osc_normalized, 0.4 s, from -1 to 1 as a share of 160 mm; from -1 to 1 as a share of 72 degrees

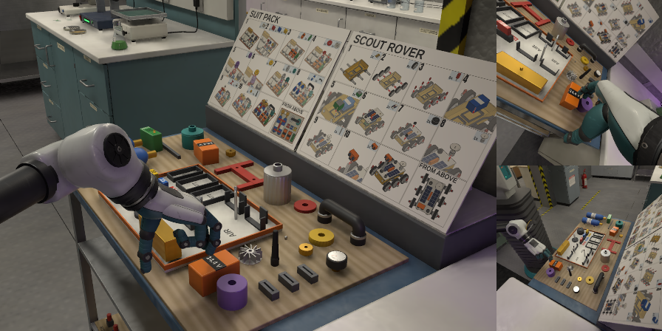R 415 -483 74, 0 0 -100, 93 -37 0, 87, tips 15 -5 124, 23 98 125, 6 98 125, -10 40 66, -22 39 60. Base. Camera -66 -978 535, 73 54 -42, 60 -80 0

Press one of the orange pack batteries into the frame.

[0.209, -0.122, -0.030, 0.001, -0.001, 0.080, -0.29, 0.000, 0.089, 0.000, 0.000, -0.081, 0.000, 0.000, -0.080, 0.000, 0.000, 0.000, 0.000, 0.000, 0.000, 0.000, 0.000, 0.000, 0.000]
